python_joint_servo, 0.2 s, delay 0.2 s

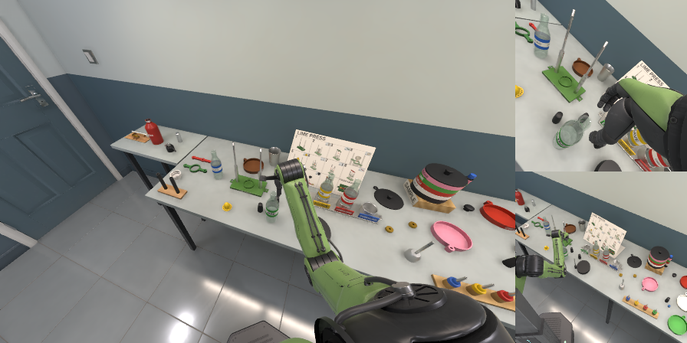R joints 22 13 108 -95 19, 563 -253 233, 0 0 -100, 94 -35 0, 50, tips 15 14 125, 23 79 125, 6 79 126, -10 40 66. Torso joints 883. Base. Camera 129 -25 783, 69 -22 -69, -30 -95 0
arm.servo_j([0.383, 0.218, 1.882, -1.652, 0.338])
arm.gripper.move(0.050)
arm.move_thumb(0.015, 0.014, 0.125)
arm.move_index(0.023, 0.079, 0.125)
arm.move_middle(0.006, 0.079, 0.126)
arm.move_ring(-0.010, 0.040, 0.066)
torso.move(0.883)
base.move(0.000, 0.000, 0.000)

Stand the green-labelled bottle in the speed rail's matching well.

arm.servo_j([0.377, 0.180, 1.898, -1.650, 0.281])
arm.move_index(0.023, 0.080, 0.125)
arm.move_middle(0.006, 0.080, 0.126)
base.move(0.000, 0.000, 0.001)
